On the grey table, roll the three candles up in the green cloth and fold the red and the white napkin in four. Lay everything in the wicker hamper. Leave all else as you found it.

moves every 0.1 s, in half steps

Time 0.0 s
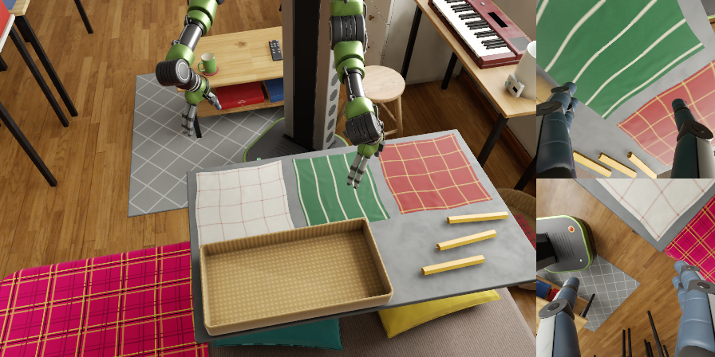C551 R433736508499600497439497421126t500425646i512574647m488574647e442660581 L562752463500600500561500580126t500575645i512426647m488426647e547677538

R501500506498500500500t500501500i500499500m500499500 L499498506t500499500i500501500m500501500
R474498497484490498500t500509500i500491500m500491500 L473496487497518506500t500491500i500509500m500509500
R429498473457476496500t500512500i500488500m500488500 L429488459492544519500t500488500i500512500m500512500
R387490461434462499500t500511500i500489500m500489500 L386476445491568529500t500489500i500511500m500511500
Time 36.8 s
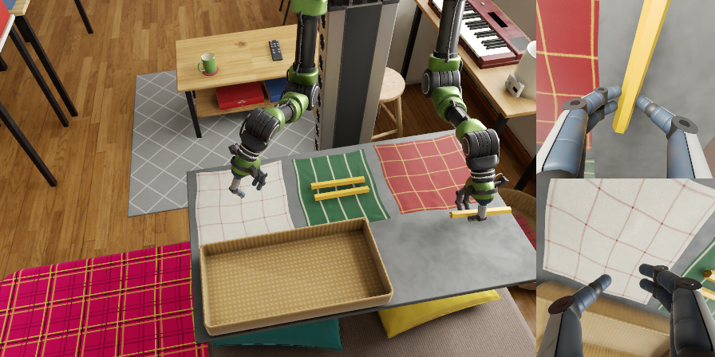C551 R472752445501600501578499562038t500472645i512526647m488527647e515731529 L636769430500600500524500403020t500522645i512487646m488483646e630728533

hold
L493470505
L482442511
L445428526
L410436543
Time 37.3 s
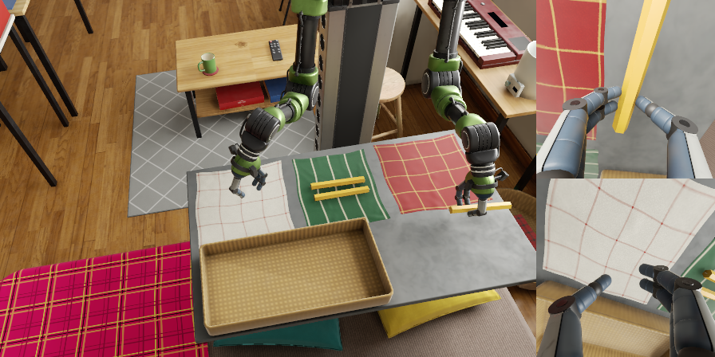C551 R472752445501600501578499562038t500472645i512526647m488527647e515731529 L633762432500600500525500403020t500522645i512487646m488483646e630728533

L380460556
L367478562500502500500
L360492565500504500500
L360498565500506500500
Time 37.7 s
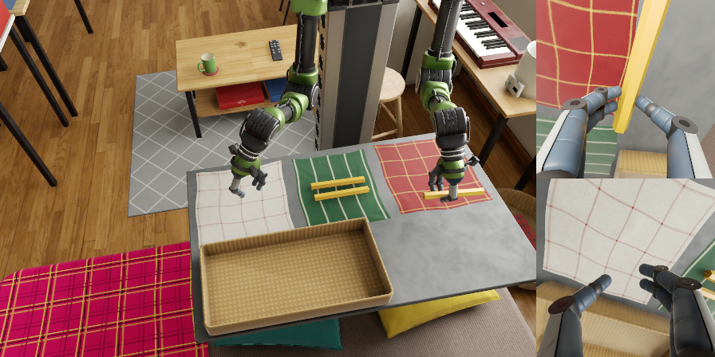C551 R472752445501600501578499562038t500472645i512526647m488527647e515731529 L612757441500600499524499403020t500522645i512487646m488483646e625729538

L360500565
L360500565502506500500
L360500565
L360498565502506500500
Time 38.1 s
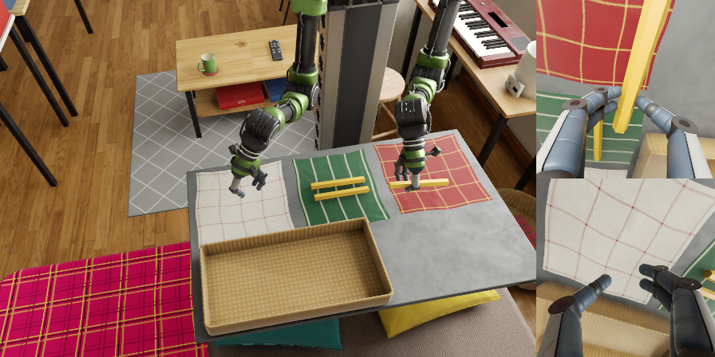C551 R472752445501600501578499562038t500472645i512526647m488527647e515731529 L588757452501600500521500402020t500522645i512487646m488483646e621730542

L360498565500506502500
L360498565500506502500
L360498565500506502500
L360498565502506500500
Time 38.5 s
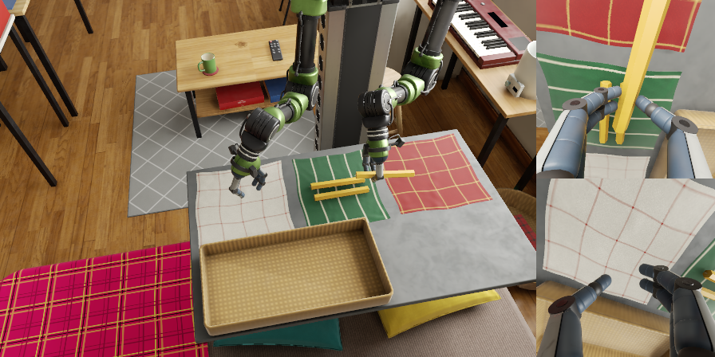C551 R472753445501600501578499562038t500472645i512526647m488527647e515731529 L565757462500600499517499402020t500522645i512487646m488483646e614729542

L360500565502506500500
L363506564
L373532561
L390558554500502502500
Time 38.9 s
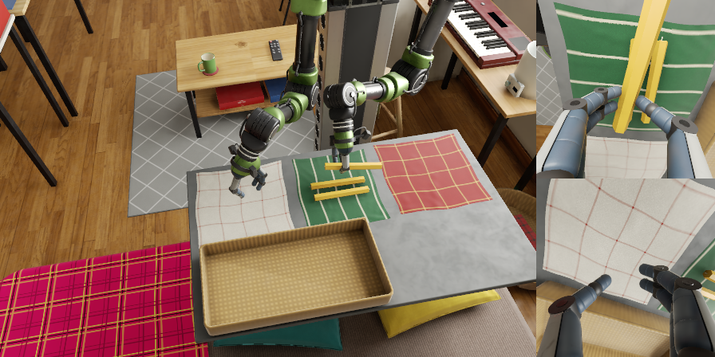C551 R472753445501600501578499562038t500472645i512526647m488527647e515731529 L544757471501600500515500401020t500522645i512487646m488483646e604726541

L425578539
L458582522
L484570510
L497552504t500493498i500506498m500505498
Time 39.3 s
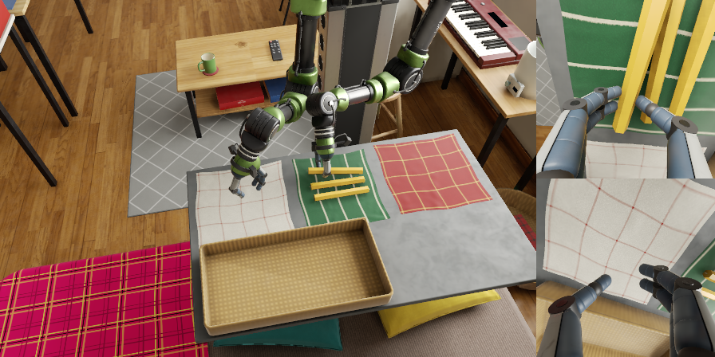C551 R472753445501600501578499562038t500472645i512526647m488527647e515731529 L531771477501600500514500401020t500522645i512487646m488483646e601725541

L502530502t500498499i500502499m500502499
Lt500501500i500499500m500499500
Lt500502500i500498500m500498500
Lt500503500i500497500m500496500
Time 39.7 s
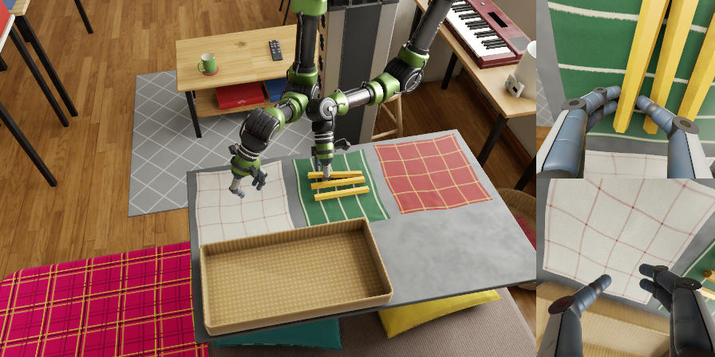C551 R472753445501600501578499562038t500472645i512526647m488527647e515731529 L531775477500600500514500401023t500523645i512485647m488482646e601726542

Lt500503500i500497500
hold
hold
hold
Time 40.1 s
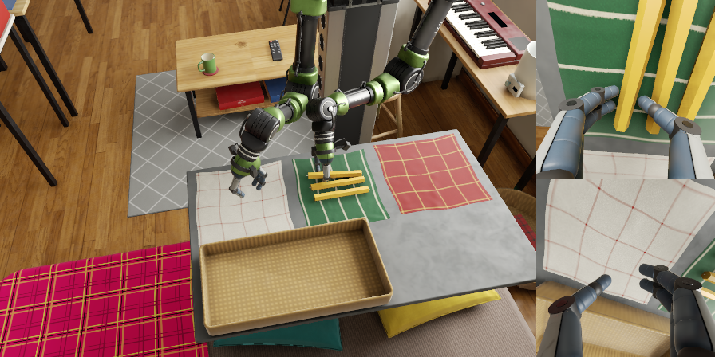C551 R472753445501600501578499562038t500472645i512526647m488527647e515731529 L531775477500600500514500401028t500526645i512482647m488479646e601726542

hold
L502478502
L502456502
L502438502t500499500i500496500m500499500
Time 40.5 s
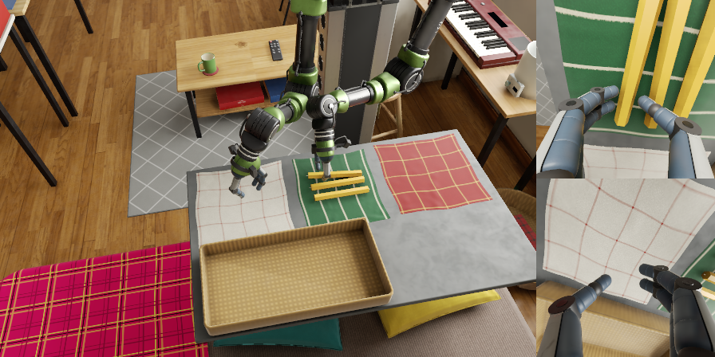C551 R472753445501600501578499562038t500472645i512526647m488527647e515731529 L531771477500600500514500401029t500526645i512482647m488478646e601725542

R510500502500498500500 L508438501t500502500i500491499m500495500
R553508498500488500500 L541454498i500491500
R602516498500478500500 L580474496502500498500
R641522502500468500500 L612492497
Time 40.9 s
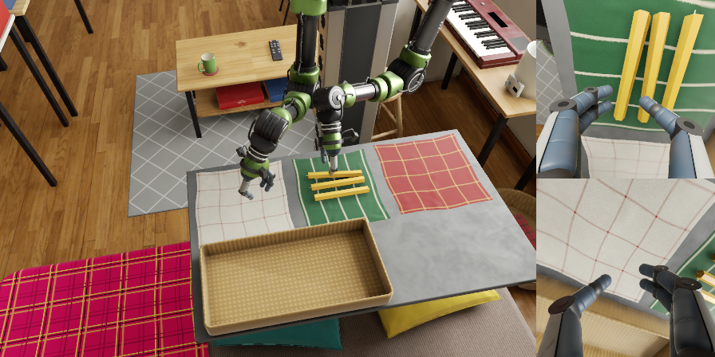C551 R481754444500600501573499568038t500472645i512526647m488527647e517731531 L538764477500600500514500401037t500528645i512474647m488474646e604726542

R657522508500464500500 L626498499i500499500
R659524521498462500500 L627500506502500500500
R655524530498460500500 L626500511
R651524544498460498500 L623498517
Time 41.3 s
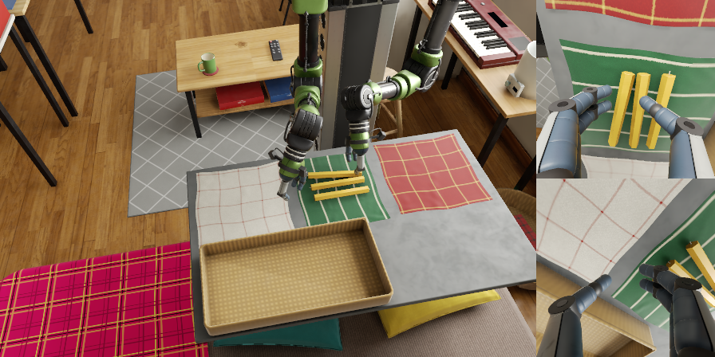C551 R507759447499600500557500582038t500472645i512526647m488527647e521732541 L559764477500600502514502401038t500528645i512473647m488474646e617730549

R650520554500458498500 L624498525
R646518565500456498500 L625498532
R642518575500456498500 L624500537
R634516588500454498500 L621500543
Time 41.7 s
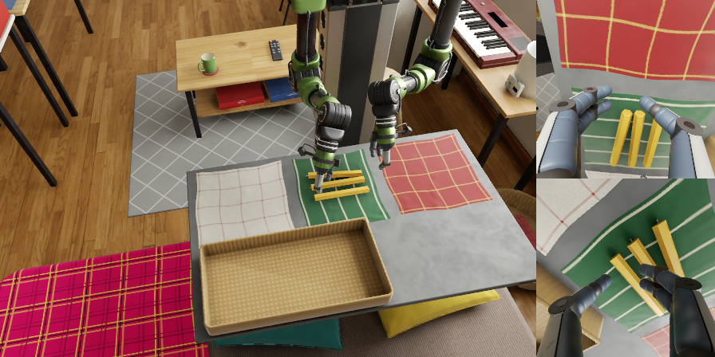C551 R532762458499600500535500594038t500472645i512526647m488527647e519732553 L580764482500600502514502401038t500528645i512473647m488474646e630732560

R626514599500452498500 L618500549
R616512611500450498500 L613500554
R607510622500448498500 L610500560498500500500
R593508632501446496500 L603498565
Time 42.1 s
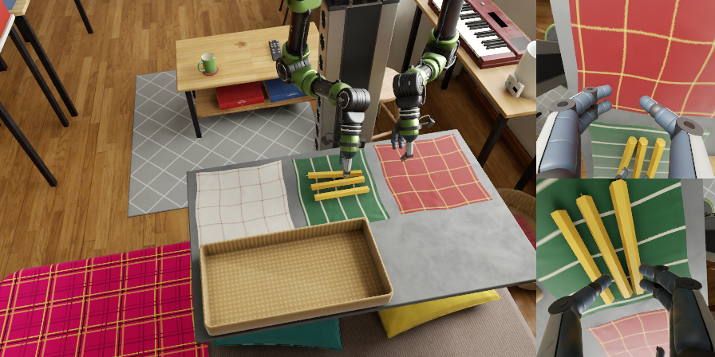C551 R551764476499600500507500600038t500472645i512526647m488527647e509729563 L599764491499600501514501401038t500528645i512473647m488474646e640730576

R577504631501446496500 L595498565496500499500
R550502597501462496500 L565498549
R526500553500478498500 L534500526
hold
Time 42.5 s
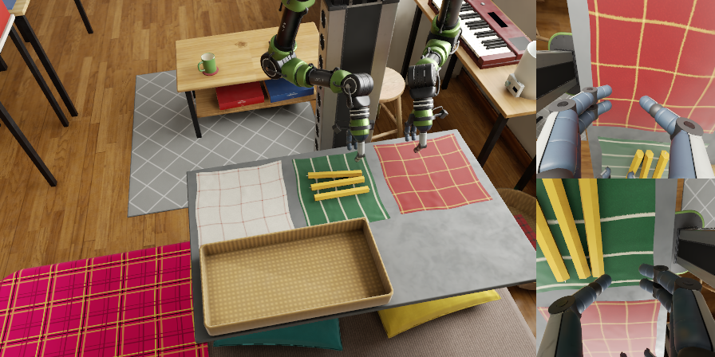C551 R559764491499600499486501599038t500472645i512527647m488527647e496726567 L609764498499600500514500401038t500528645i512473647m488474646e646726591

R502500502
hold
hold
hold
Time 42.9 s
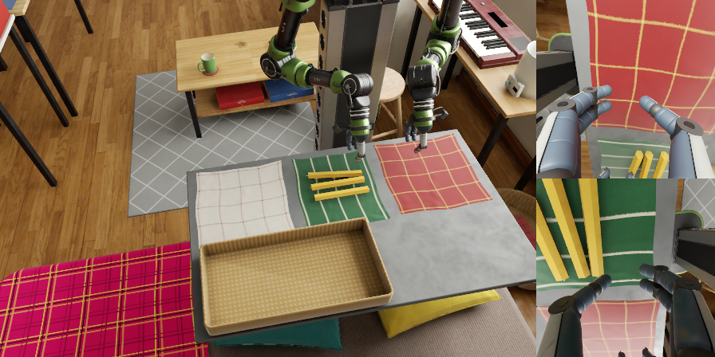C551 R559764491500600500485500599038t500472645i512526647m488527647e496725567 L609764498500600500514500401038t500528645i512473647m488474646e646726591

hold
R502498500
R504496499
hold
